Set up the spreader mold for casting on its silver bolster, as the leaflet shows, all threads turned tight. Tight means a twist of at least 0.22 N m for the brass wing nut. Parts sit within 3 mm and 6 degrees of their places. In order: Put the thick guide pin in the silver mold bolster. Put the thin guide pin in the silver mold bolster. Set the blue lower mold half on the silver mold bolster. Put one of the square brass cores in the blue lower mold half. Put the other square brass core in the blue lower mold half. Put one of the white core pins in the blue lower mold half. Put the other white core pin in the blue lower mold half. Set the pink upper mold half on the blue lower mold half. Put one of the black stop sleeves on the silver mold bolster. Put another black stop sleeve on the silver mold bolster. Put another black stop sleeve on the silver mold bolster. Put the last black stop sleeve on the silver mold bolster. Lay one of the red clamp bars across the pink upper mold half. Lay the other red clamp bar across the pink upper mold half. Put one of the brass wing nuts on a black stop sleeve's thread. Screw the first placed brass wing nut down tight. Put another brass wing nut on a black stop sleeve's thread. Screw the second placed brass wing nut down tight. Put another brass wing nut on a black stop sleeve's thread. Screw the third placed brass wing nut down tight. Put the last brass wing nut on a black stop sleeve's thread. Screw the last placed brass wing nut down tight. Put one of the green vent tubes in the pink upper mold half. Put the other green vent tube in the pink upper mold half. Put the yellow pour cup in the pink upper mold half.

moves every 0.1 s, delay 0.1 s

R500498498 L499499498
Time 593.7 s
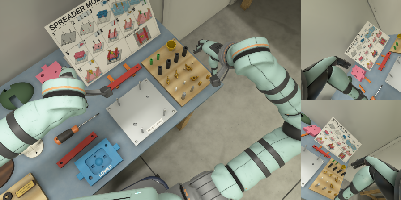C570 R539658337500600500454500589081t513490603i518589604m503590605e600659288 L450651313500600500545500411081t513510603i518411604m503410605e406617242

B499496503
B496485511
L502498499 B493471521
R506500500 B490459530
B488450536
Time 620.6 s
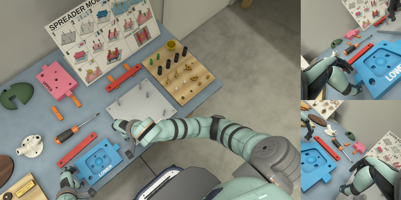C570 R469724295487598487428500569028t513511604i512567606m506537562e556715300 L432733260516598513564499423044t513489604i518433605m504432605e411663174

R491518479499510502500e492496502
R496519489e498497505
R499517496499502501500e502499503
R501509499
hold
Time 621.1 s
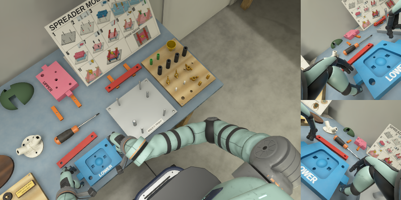C570 R465733289484598487435500576028t513511604i512567606m506537562e555714300 L432733261516598513564499423044t513489604i518433605m504432605e411662174

hold
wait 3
L502498500
R502499501 L503497500
hold
hold
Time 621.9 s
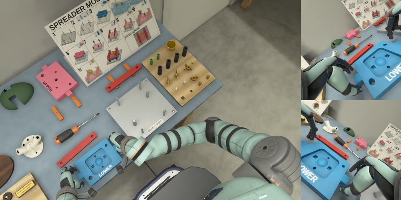C570 R466733289484598487435500576028t513511604i512567606m506537562e556714301 L432733260516598513564499423044t513489604i518433605m504432605e411662174

hold
R501503500t500506500i500494500 L501503500t500495500i500505500m500505500
R501508500 L501508500501499500500
R502510500i500494500 L502510500t500495500i500505500m500505500
R502509500t500504500i500493500 L502509501t500496500i500505500m500505500
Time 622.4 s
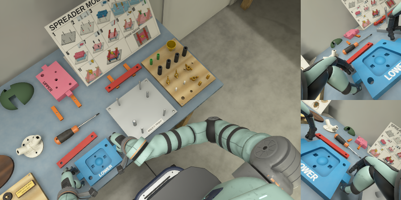C570 R466736289484598487435500576021t513516604i512562606m506537562e557714301 L432736261516598514565500424035t513485604i518437605m504437605e412665174

R501505500t500504500i500493500 L501505500t500496500i500505500m500505500
Ri500493499 Lt500496500i500505500m500505500
Rt500504500i501493499 Lt500496500i500505500m500505500
Rt499504500i500498500 Lt500496500i500505500m500505500
R502498500t500502500 L502498500t500496500i500505500m500505500
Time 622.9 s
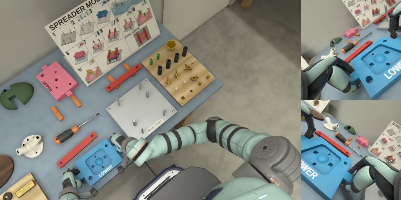C570 R466738289484598487435500576013t513520605i513554606m506537562e557714301 L432738261516598514565500424023t513479605i518444605m504444606e412666174

Rt500507499i501493498 Lt500495500i500500499m500501500
Rt501514496i502484494m500500497 Lt500493499i500504499m500502499
Rt502519494i504479492 Lt501485496i500509497m500505498
Lt502480493i499514496m500508497
Rt501520493i503480492m500500497
Lt502480493i499514496m500509497
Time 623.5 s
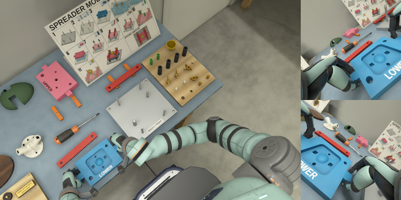C570 R466738289484598487435500576010t514522604i515553605m506537559e557714301 L432738261516598514565500424019t513477604i518446605m503446605e412666174

R501497499t501519494m500500497 L501497500
R501491500 L501491500
R501483500m500500497 L501482500
R501471500e490495503 L502471500
R502461500e485489510 L502461500
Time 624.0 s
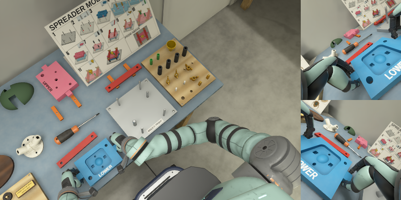C570 R466733289484598487435500576010t513522604i513553605m506537555e555713301 L432733261516598514565500424018t513477604i517446605m503447606e411662173

R504456503m500501498e485489511 L504456503
R508456508e488490510 L508456508
R516464520e501493512 L517465520
R525474532e516495516 L525475532e494502542
R531486539e528495520 L531485539e496510554
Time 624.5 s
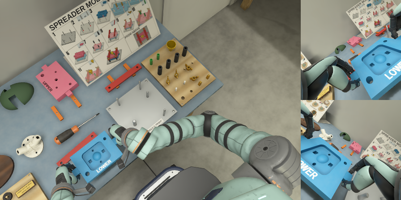C570 R470713295484598487435500576011t513522604i513553605m506538553e554709308 L437713267516598514565500424018t513477604i517446606m503447606e409654183

R534493542e536494521 L534492542e501515559
R535497543e541493520 L535496543e507516560
R535498543 L535498542e512514559
R535499542 L535499542e517512557
R535499542 L534499542e522511554
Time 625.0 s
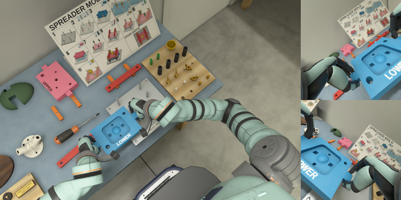C570 R488711319484598486435500576011t513522604i513553605m506538553e577705318 L455711290516598513565500424018t513477604i517446606m503447606e413662215

R534500541 L533499541e524508549
R532502539 L531501539e526507544
R525507531 L525507531e524509533
R518512522 L518513522e519511522
R510514511 L509514511
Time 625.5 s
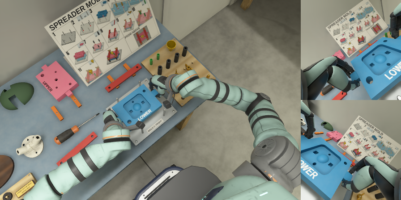C570 R504714339484598486435500576011t513522604i513553605m506538553e595701318 L471714311516598513565499424018t513477604i517446606m503447606e426666236

R503512502 L502512502
R499506498 L499507498
hold
hold
R501498499500501500500
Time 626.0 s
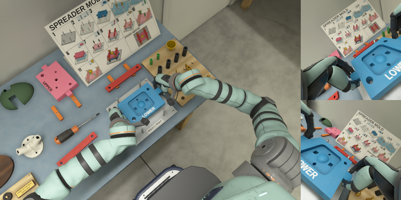C570 R506719341484598486435500576011t513522604i513553605m506538553e597703316 L472719313516598514565500424018t513477604i518446606m503447606e427669237

hold
R500497499 Lt501479493m501507497
hold
hold
R499497498
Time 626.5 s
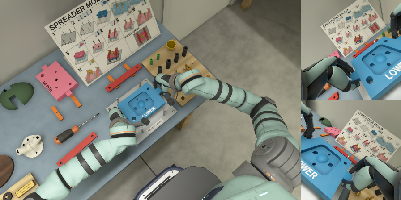C570 R506719341484598486435500576011t513522604i513553605m506538553e597703316 L472719313516598514565500424018t513477604i518446606m503447606e427669237

R499497497 L499498497
hold
hold
R499501499501499501500 L500500498501500501500
R498503499 L499502498501499502500
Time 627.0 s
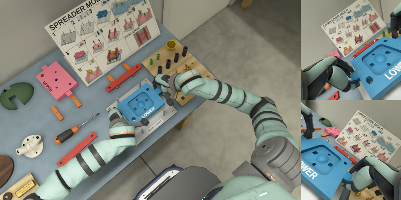C570 R505720341484598487435499576011t513522604i513553605m506538553e596703316 L472719313515598514565501424018t513477604i518446606m503447606e427669236

R499504499501499501500 L500504498
R500505499t503520494 L500505498
R500508498 L500507498
R500510498 L500510498
R500512499 L500513498
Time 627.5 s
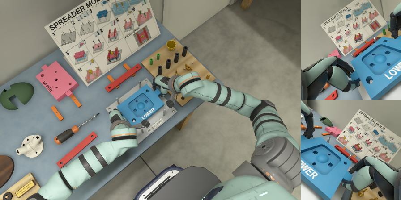C570 R505725341483598487434498575011t513522604i513553605m506538553e597705313 L472724313514598514566502425018t513477604i518446606m503447606e428672236

R500514499 L500515498
R500515498 L500514499
R500513498 L500512499
R500509498 L500509498
R500505498 L500506498
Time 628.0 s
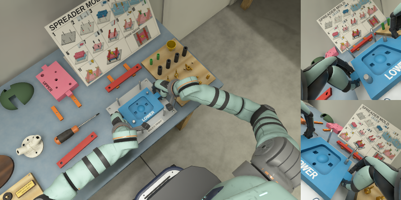C570 R505733341483598487434498575011t513522604i513553605m506538553e598708310 L472732313514598514566502425018t513477604i518446606m503447606e430677235

R500502498
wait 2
Rt501515496i502485495 Lt500484496i500511497m501506498
R500498499t501505499i501495499 Lt500495499i500504499m500502499
Rt500499500i500501500 Lt500501500i500499500m500499500
Rt500499500i500501500 Lt500501500i499499500m500499500
R500498498t500498500i500502500 Lt500501500i500498500m500498500
Rt500498500i500502500 Lt500502500i500498500m500498500
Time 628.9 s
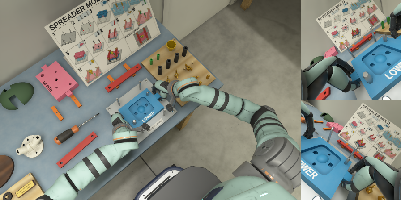C570 R505733341483598487434498575014t513520605i513555605m506538553e598708309 L472733313514598514566502425022t513480605i518444606m503445606e430678235

R500497499t500495500i500506500m500500501 L500497499t500505499i500494499m500493499
R500495499i500507500m500499505 L500496499t500510499i500489499m500489499
R500489499m500498506 L500490498t500507500i500491500
R502483500500497499500m499499506 L498483497500503500500e493487500
R512484503501487498500m499500505e512485511 L491476490499512502500
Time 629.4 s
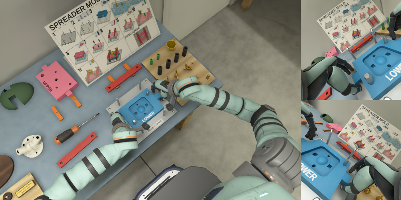C570 R505730341483598487433499574021t513516605i513563605m506536558e598706311 L471729312514598514564502423042t513488604i518434606m503434605e428675235

R524488507502475497500e525476513 L484472482497522504500
R530492509503470497500 L480471476496529505500
R532496509503468498500m500500501 L479471474497531505500
R532498509503467498500e520477507 L478470475497532505500
R532498510504467498500e513482506 L478471475498532505500
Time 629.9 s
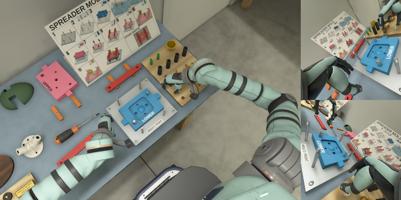C570 R521727346496599487404499529022t513515605i513563605m505536562e612693317 L461714300509600503518501402042t513488605i518433606m503433605e414657219

R532499510504467498500e510484506 L478472475499531506500
R532499509504468499500e506487506 L479474475499530506500
R533498509504468499500e503489505 L483480480499524504500
R533499509504467500500 L489488486500517502500
R533499510504467500500 L494495493500509501500
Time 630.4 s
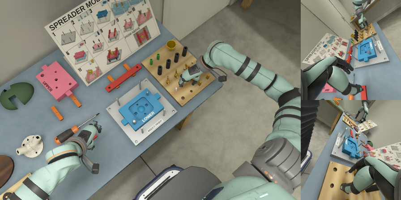C570 R539727352502600496405500468022t513515605i513563605m505536562e616686319 L451703289500600500471500404042t513488605i518433606m503433605e409643204

R531501509504469500500
R524504506503476500500
R516506504502484500500
R508504501501492500500 L500498498
R502500499
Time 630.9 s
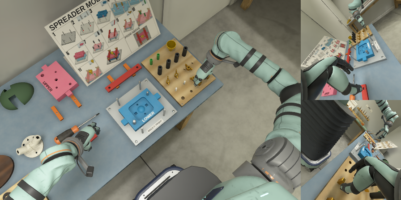C570 R550729356501600501424502435022t513515605i513563605m505536562e616683321 L450703289500600500468500405042t513488605i518433606m503433605e409642204

hold
hold
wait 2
L501499499
hold
hold
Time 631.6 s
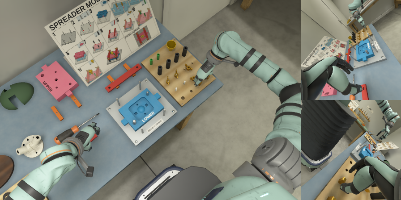C570 R550729356501600501424502435022t513515605i513563605m505536562e616683321 L450703289500600500468500405042t513488605i518433606m503433605e409642204

hold
R500500499t500505500i500495500
R500501500
R500503500t500505500i500495500
R501505499t500504500i500494500
R501506499t500504500i500494500
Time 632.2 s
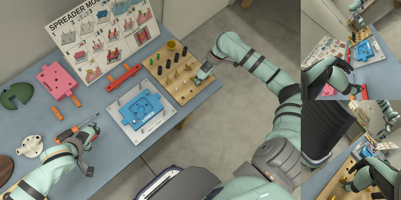C570 R550731356501600501424502435014t513520605i513558606m505536562e615684321 L450703289500600500469500405042t513488605i518433606m503433605e409642204

R500505499t499504500i500494500
R500504499t499504500i500494500
R500502498t499504500i500494500
R500500498t500505500i501494500
Rt500505500i501494500
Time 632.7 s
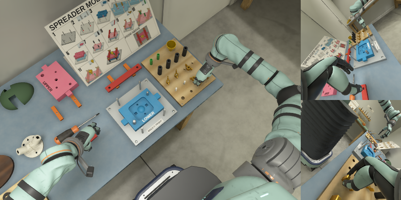C570 R550734356501600501424502435003t512526605i513549606m505536562e614686320 L450703289500600500469500405042t513488605i518433606m503433605e409642204

Rt500505500i501494500
Rt500502499i500496498
Rt501506498i501492497m500500499
Rt501509497i501492496m500500497
Rt501511497i501494497
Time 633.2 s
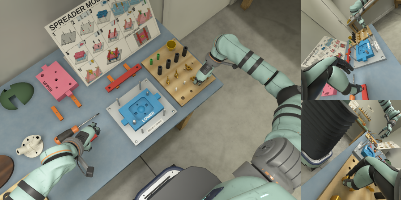C570 R550734356501600501424502435001t512527605i514545606m505536561e614686320 L450703289500600500469500405042t513488605i518433606m503433605e409642204

R500497499m500500497
R500491499t501509497i501493497m500500497
R498484498
R485483491
R471486484i501491497m500500497
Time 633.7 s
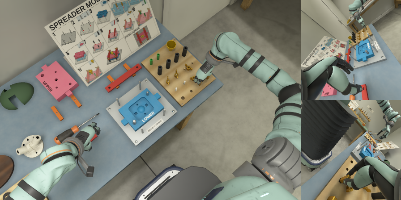C570 R547729355501600501424502435000t512529604i513547606m505536557e614684321 L451703289500600500469500405042t513488605i518433606m503433605e409642204

R461488479e482508507
R455490476
R452491475m500501498
R452490474
R453490474
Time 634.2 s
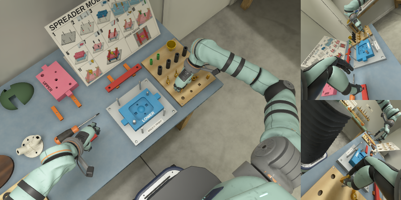C570 R523724343502600501424502435001t512528604i513546606m505537554e602687326 L450703289500600500469500405042t513488605i518433606m503433605e409642204

R453491475
R452491475e461509506
R453490475e458508504
R453491475e458506503
R455493475e458504501
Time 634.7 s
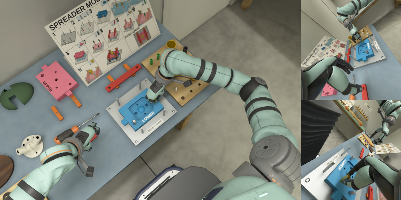C570 R497720329502600501424503435001t512529604i513546606m505538553e581691330 L450703289500600500469500405042t513488605i518433606m503433605e409642204

R461499478
R469505483
R483511490 L501499499
R494513496
R500508499
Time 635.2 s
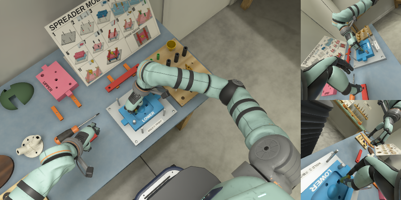C570 R483724322502600501424502435001t512529604i513546606m505538553e568694327 L450704289500600500469500405042t513488605i518433606m503433605e409642204

R501502499
hold
hold
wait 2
R502499500
R502499501
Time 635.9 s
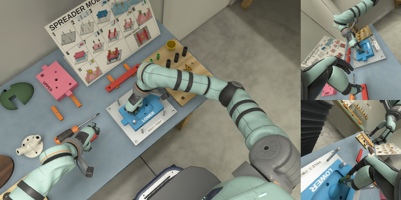C570 R483725322502600501424502435001t512529604i513546606m505538553e569694327 L450704289500600500469500405042t513488605i518433606m503433605e409642204

hold
hold
hold
R501499499500502502500
R501500499499504504500
R502502499
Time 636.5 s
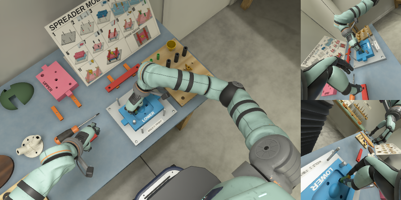C570 R483725322500600501423500437001t512529604i513546606m505538553e570696326 L450704289500600500469500405042t513488605i518433606m503433605e409642204

R501504499
R500504499
R501505499
R501507499
R501506499
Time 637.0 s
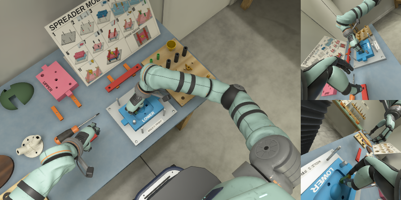C570 R483728322498600500422499438001t512529604i513546606m505538553e571697325 L450703289500600500469500405042t513488605i518433606m503433605e409643204

R501503500
hold
hold
R501496499
R501492499
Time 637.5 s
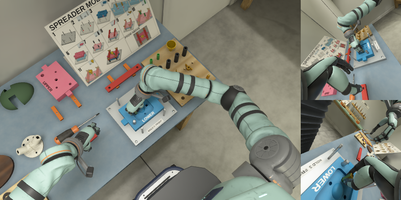C570 R483729322498600500422499438001t512529604i513546606m505538553e571697325 L450704289500600500469500405042t513488605i518433606m503433605e409643204

R501489499
R501490499
R500493499
hold
hold
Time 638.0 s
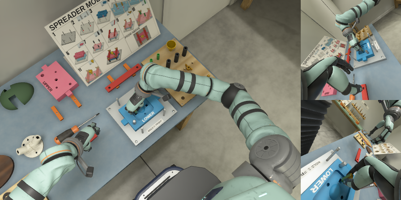C570 R483725322498600500422499438001t512529604i513546606m505538553e570696326 L450703289500600500469500405042t513488605i518433606m503433605e409642204

hold
R501499500500507501500
R501499500499515501500e508509493
R502500499499522502500
R501500499500527502500
